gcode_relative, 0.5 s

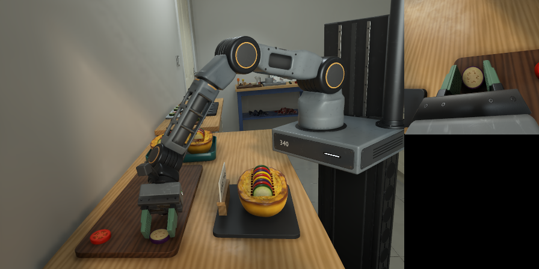R 688 38 886, 52 66 -54, 79 -61 0, 46. Base. Camera 902 586 1253, -52 -81 -27, -82 56 -10

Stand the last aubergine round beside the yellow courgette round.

G91 G1 X-0.3 Y-0.9 Z0.1 A0.0 B0.3 C0.0 S41.3
